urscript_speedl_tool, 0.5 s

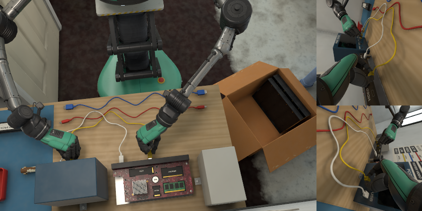R -295 947 191, 9 81 -58, 100 -5 8, 3, tips 13 34 125, 16 59 125, 6 45 62, -10 43 56, -22 42 50. L -28 947 216, 6 81 -59, 99 5 16, 2, tips 14 -34 124, 17 -57 125, 7 -45 63, -10 -43 56, -22 -42 51. Base. Camera 1004, 0 93 38, 100 0 0

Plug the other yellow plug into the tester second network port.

speedl(in_tool([-0.009, -0.009, 0.011, 0.00, 0.00, 0.00]), a=5) # right
rq_move(255) # right
set_thumb([0.000, 0.000, 0.000]) # right
set_index([0.000, 0.000, 0.000]) # right
set_middle([0.000, 0.000, 0.000]) # right
set_ring([0.000, 0.000, 0.000]) # right
set_little([0.000, 0.000, 0.000]) # right
speedl(in_tool([0.000, 0.000, 0.000, 0.00, 0.00, 0.00]), a=5) # left
rq_move(255) # left
set_thumb([0.000, 0.000, 0.000]) # left
set_index([0.000, 0.000, 0.000]) # left
set_middle([0.000, 0.000, 0.000]) # left
set_ring([0.000, 0.000, 0.000]) # left
set_little([0.000, 0.000, 0.000]) # left
set_base([0.000, 0.000, 0.000])
